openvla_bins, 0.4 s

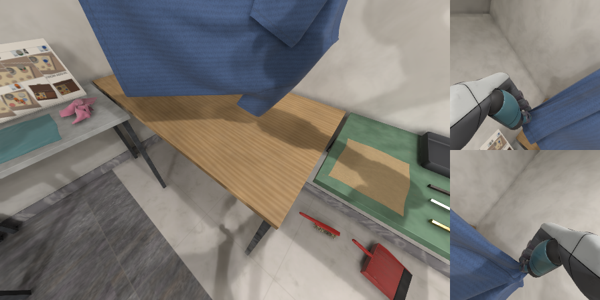R 294 -476 293, 3 13 99, -18 -97 14, 0, tips 20 47 154, 29 63 155, 7 62 155. L -301 -415 239, -7 15 99, 11 98 -15, 0, tips 22 -46 153, 30 -64 155, 6 -61 153. Base. Head -3 48. Camera 458, 0 -67 -74

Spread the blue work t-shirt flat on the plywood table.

122 134 106 132 133 135 0 127 121 132 128 132 130 128 130 129 119 117 123 130 134 135 0 128 128 128 128 128 128 128 128 128 128 128 128 128 128
